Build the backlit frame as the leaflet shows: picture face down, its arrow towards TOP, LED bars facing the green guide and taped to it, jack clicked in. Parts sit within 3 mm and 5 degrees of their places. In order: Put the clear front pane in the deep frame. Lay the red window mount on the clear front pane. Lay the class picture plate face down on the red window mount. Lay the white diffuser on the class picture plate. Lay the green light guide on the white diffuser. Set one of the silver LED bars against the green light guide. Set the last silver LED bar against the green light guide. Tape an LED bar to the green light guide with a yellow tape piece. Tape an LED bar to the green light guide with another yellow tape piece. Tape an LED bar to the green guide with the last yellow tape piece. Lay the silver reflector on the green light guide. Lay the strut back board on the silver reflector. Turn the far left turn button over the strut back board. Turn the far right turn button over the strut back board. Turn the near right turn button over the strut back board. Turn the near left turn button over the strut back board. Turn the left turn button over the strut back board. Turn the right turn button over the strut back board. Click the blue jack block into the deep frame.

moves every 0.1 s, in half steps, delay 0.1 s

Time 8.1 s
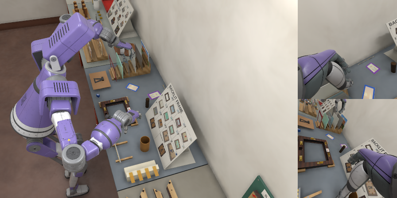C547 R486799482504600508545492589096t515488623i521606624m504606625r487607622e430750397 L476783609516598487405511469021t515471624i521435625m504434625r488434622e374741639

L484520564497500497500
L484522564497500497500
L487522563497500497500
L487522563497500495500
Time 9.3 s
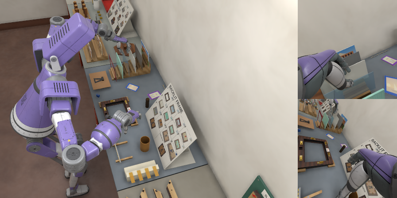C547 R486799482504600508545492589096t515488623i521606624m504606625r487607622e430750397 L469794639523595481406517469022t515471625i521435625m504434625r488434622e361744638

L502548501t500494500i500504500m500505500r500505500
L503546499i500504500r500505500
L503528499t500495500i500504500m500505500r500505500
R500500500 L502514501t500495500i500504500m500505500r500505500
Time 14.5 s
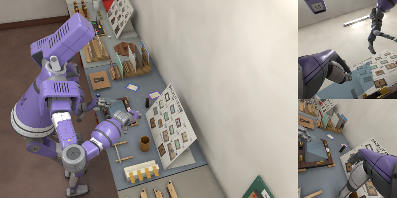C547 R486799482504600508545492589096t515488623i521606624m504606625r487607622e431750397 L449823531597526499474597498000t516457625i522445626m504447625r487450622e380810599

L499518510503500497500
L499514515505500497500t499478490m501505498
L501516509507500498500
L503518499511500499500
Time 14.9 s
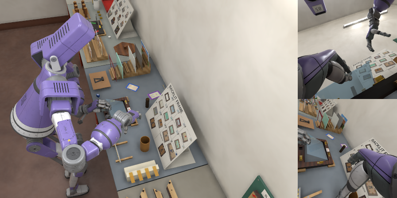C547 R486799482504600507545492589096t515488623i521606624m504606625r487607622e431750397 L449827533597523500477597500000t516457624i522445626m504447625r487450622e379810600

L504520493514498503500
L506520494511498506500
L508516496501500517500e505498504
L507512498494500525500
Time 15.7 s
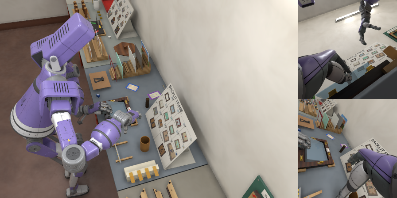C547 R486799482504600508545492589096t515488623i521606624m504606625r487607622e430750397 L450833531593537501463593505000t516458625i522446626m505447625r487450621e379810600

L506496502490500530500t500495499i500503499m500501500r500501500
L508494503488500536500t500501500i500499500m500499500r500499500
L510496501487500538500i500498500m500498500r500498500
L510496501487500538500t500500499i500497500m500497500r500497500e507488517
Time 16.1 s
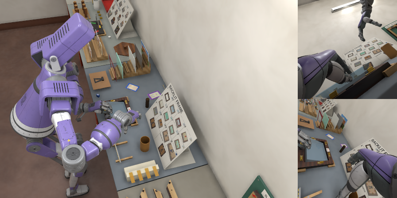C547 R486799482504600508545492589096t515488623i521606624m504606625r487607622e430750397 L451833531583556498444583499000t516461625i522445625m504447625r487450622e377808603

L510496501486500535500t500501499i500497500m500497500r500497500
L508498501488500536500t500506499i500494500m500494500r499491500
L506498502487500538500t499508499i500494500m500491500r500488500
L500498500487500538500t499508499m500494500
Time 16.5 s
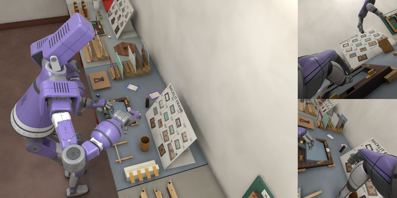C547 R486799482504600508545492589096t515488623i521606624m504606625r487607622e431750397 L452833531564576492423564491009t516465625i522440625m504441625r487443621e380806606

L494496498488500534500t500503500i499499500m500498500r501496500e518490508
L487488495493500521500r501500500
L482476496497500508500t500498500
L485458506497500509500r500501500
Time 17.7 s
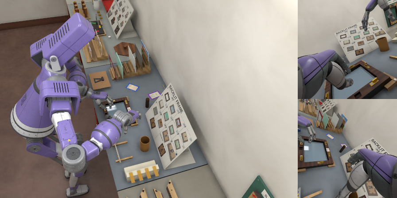C547 R486799482504600507545492589096t515488623i521606624m504606625r487607622e430750397 L449823533542589484410540486019t515470624i521437625m504436625r487436621e385802610

L581520555499488504500e523474520
L580516563499488504500e519470524
L569504572501490504500e513466530
L558490579499490502500e507460534
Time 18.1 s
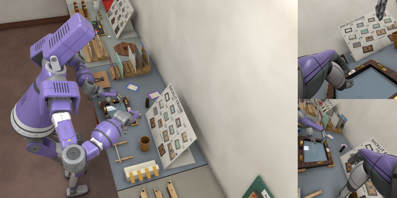C547 R486799482504600508545492589096t515488623i521606624m504606625r487607622e431750397 L466827546541591487410537478022t515472624i521435625m504435625r487434621e389795616

L539476585499490502500
L520464589499492504500
L503456592499494504500
L487454588499496502500
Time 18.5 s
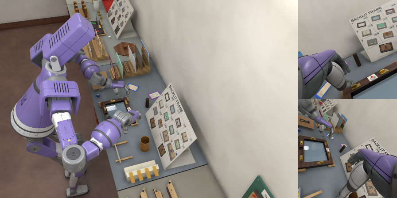C547 R486799482504600508545492589096t515488623i521606624m504606625r487607622e430750397 L473821565539591489411535472022t515472624i521435625m504435625r487434621e385784626

L475454587499496502500e443422550
L469454586499498504500
L465458585496498505500
L462460586
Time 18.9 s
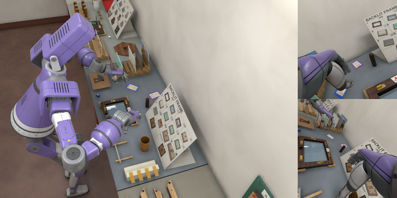C547 R486799482504600508545492589096t515488623i521606624m504606625r487607622e430750397 L467811584537592489410533470022t515472624i521435625m504435625r487434621e370766635

L460464586499500504500
L457466589498500506500
L456472586496498505500
L458478587496500505500
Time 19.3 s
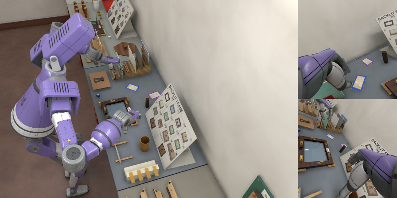C547 R486799482504600508545492589096t515488623i521606624m504606625r487607622e430750397 L458803603534593487410529469022t515472624i521435625m504435625r487434621e353747637

L457488589497500508500
L458492591496500507500
L464502581494502511500
L470510576493504515500
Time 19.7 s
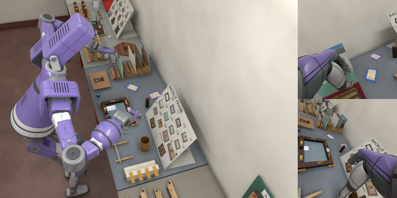C547 R486799482504600508545492589096t515488623i521606624m504606625r487607622e430750397 L449801622530594484408523468022t515472624i521435625m504435625r487434621e343733633

L482510553494502511500
L494504523
L499500504
hold
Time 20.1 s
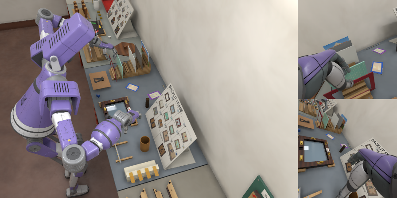C547 R486799482504600508545492589096t515488623i521606624m504606625r487607622e431750397 L445802631524595481407517469022t515472624i521435625m504435625r487434621e344729633

hold
hold
L500524500t500497500i500503500m500503500r500503500
L500546500t500495500i500505500m500505500r500505500
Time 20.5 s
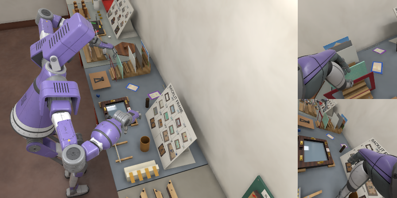C547 R486799482504600508545492589096t515488623i521606624m504606625r487607622e431750397 L445803631524595481407517469022t515472624i521435625m504435625r487434621e344730633

L502542501
L502528501t500496500i500505500m500505500r500505500
L502514501t500497500i500505500m500505500r500505500
Lt500497500i500505500m500505500r500505500
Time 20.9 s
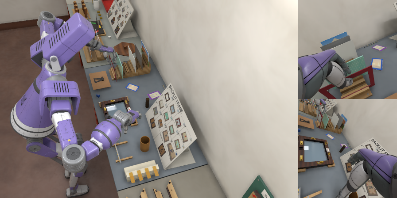C547 R486799482504600508545492589096t515488623i521606624m504606625r487607622e431750397 L446811631524595481407517469010t515466624i521441625m504441625r487440622e346735635

Lt500496500i500505500m500505500r500505500
Lt500496500i500505500m500505500r500505500
Lt500496500i500505500m500505500r500505500
Lt500496500
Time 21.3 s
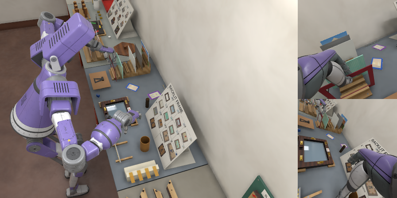C547 R486799482504600508545492589096t515488623i521606624m504606625r487607622e431750397 L446811631524595481407517469001t515462624i521447626m504447626r487447622e346735635

Lt500497499i500503499m500501499r500506500
Lt501492497i500505497m500502498
Lt501486494i499508496m500503497r501503499
L498490499m500503498r501504498
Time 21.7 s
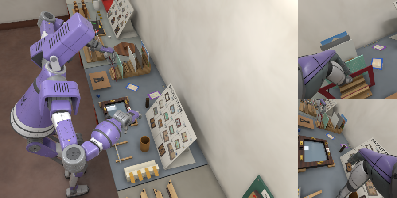C547 R486799482504600508545492589096t515488623i521606624m504606625r487607622e431750397 L446811631524595481407517469000t515462624i521449625m504448625r487450623e346735635

L498474499t501486495m500503499
L498452499498500499500i500508497
L495436496e483460488
L498420487496504499500i500509497
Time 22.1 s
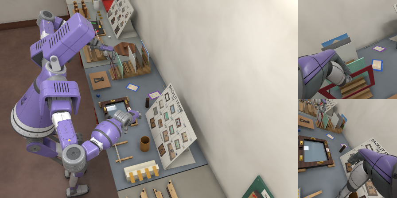C547 R486799482504600508545492589096t515488623i521606624m504606625r487607622e431750397 L445804631523595480406516469000t515461624i521448625m504449625r487451622e344729633

L505404479491508495500
L512402464491510490500
L519410450491508489500
L529416440492506485500
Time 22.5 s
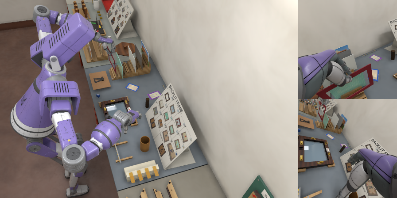C547 R486799482504600508545492589096t515488623i521606624m504606625r487607622e431750397 L447784625527593474406520473000t516461624i521448626m504449625r487451622e340721629

L536426436496506482500
L545438431497506478500
L552452427496504473500e523552525
L557474431498502470500e535598535
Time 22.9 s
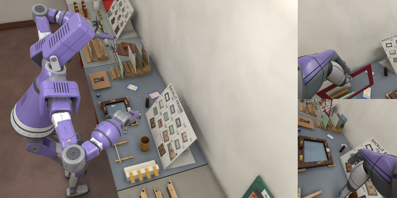C547 R486799482504600507545492589096t515488623i521606624m504606625r487607622e431749397 L456769610539587470408533476000t516461624i521448626m504449625r487451622e343725632

L560488434501500466500
L555506438503500467500
L548522447503498467500
L542534451504498470500e549596504
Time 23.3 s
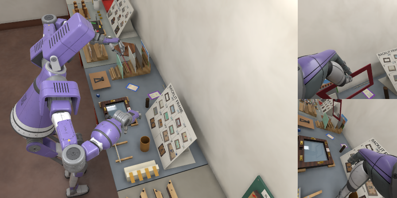C547 R486799482504600507545492589096t515488623i521606624m504606625r487607622e431750397 L469767596558576471419553477000t516461624i521448626m504449625r487451622e354747637

L534548448505496468500e544630488
L528566442507494462500
L514578435508492463500
L498584430510492463500
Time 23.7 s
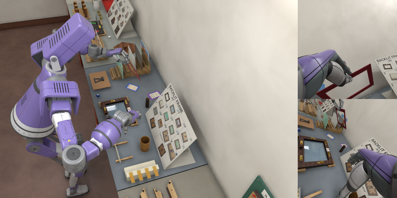C547 R486799482504600507545492589096t515488623i521606624m504606625r487607622e430750397 L476779584576559475436573477000t516461624i521448626m504449625r487451622e361780629

L484578429513492468500e464646382
L471574423513492475500e448622366
L462566419512492479500e439594361
L456564418511492480500e443560381
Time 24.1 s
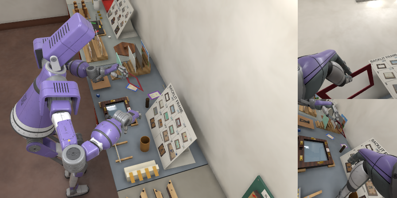C547 R486799482504600507545492589096t515488623i521606624m504606625r487607622e430750397 L472795568589543485454587480000t516461624i521448626m504449625r487451622e351807601

L452554418511494485500e460526425
L448548417511494487500
L445544414510494489500
L443536413511494491500i499510496m500501500r501503498
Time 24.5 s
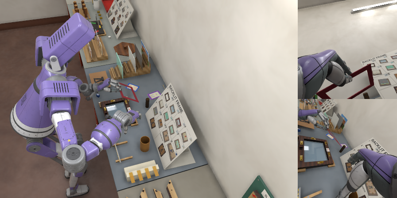C547 R486799482504600507545492589096t515488623i521606624m504606625r487607622e431750397 L461807550594534493465592484000t516461624i521448626m504449625r487451622e343811587

L440534414511496493500
L442534417510496495500
L458524437508496496500
L481510470e499504489
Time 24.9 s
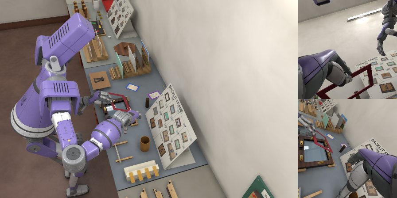C547 R486799482504600507545492589096t515488623i521606624m504606625r487607622e431750397 L449814532595530499470595490000t516461624i522448626m504449625r488452621e340813579

hold
hold
hold
hold
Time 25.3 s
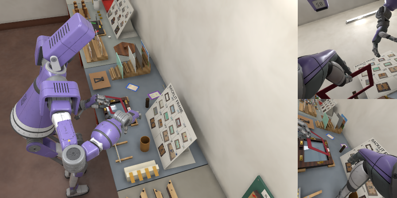C547 R486799482504600507545492589096t515488623i521606624m504606625r487607622e430750397 L448814530596529500471595491000t516461624i522448626m504449625r488452621e340813579

L504524506499504504500t499487495r500501499
L508548509497508503500
L506550506
L501540503501502496500
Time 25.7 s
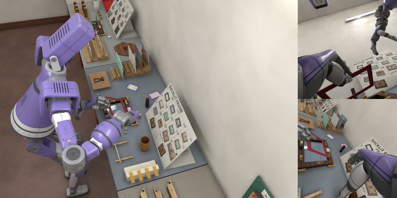C547 R486799482504600507545492589096t515488623i521606624m504606625r487607622e430750397 L449821531595531496469595490000t516461624i522448626m504449625r487451621e343813582

L499526508504500495500
L499518515503498497500
L501514509507498498500
L503516499510500501500
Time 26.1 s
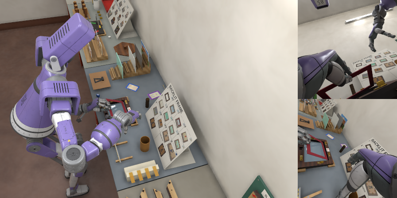C547 R486799482504600508545492589096t515488623i521606624m504606625r487607622e430750397 L449826533596528497472596492000t516461624i522448626m504449625r487451621e345814583

L504518493514500503500
L504518493513500505500
L503516497506500508500
L503514499497500514500
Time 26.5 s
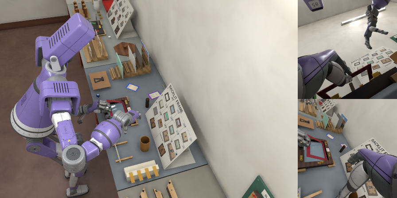C547 R486799482504600508545492589096t515488623i521606624m504606625r487607622e430750397 L449830532595530499470595501000t516461624i522448626m504449625r487451621e346814582

L503514499494500517500
L504512499494500517500
L502506501496500511500
hold
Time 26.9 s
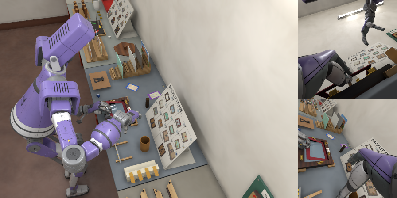C547 R486799482504600508545492589096t515488623i521606624m504606625r487607622e430750397 L449833531591541498459591498000t516461624i522449626m504449625r488451621e343814581

hold
hold
hold
Le513500511
Le522500522
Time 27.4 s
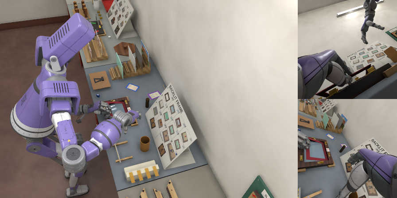C547 R486799482504600508545492589096t515488623i521606624m504606625r487607622e430750397 L449833531591542498458591498000t515461624i522449626m504449625r488451621e344814582

L503500503497500508500t500493498i499505498r500501500e513498517
L505498504492500523500t501500500i500501500m500501500r500501500e487496500
L506496502488500534500t500501500i500499500m500499500r500499500
L508496503487500538500t499501500i500498500m500498500r500498500
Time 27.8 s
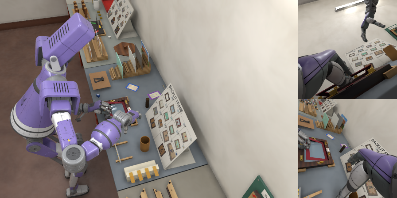C547 R486799482504600508545492589096t515488623i521606624m504606625r487607622e430750397 L450833532584554496445584494001t516464625i522449626m504449625r487451621e342813582

L509496503485500537500t499500499i500497500m500497500r500497500e474496470
L509496503486500535500t499501499i500496500m500496500r500496500e492500480
L508496503488500536500t499506499i500490500m500489500r499487501e510506497
L506498502488500536500t499507500r500488500e528510512
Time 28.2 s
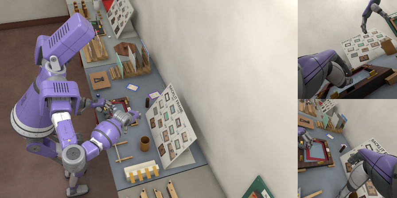C547 R486799482504600508545492589096t515488623i521606624m504606625r487607622e431750397 L451833532566574490425565486008t515467624i521444625m504443625r487445621e340813578

L503500499487500538500t500505500i500494500m500494500r500492500
L497502497487500538500m500499500
L489494494490502530500
L484484492t500499500
